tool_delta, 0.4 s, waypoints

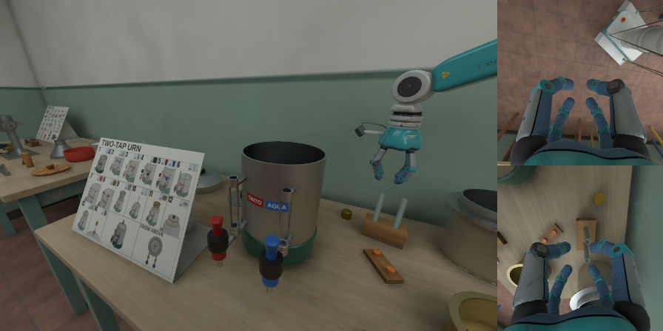R 370 198 449, -1 100 -1, 99 1 11, 41, tips 0 -27 123, 27 0 123, 0 27 123, -27 0 123. L -446 64 -34, 1 100 0, 91 -1 42, 30, tips 0 22 123, 22 0 123, 0 -22 123, -22 0 123. Base. Camera 396, 0 35 93, 100 0 0

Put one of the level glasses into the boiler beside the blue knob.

R511513527499501500500t500500500i500500500m500500500r500500500 L500500500500500502501t500500500i500500500m500500500r500500500 B499500501
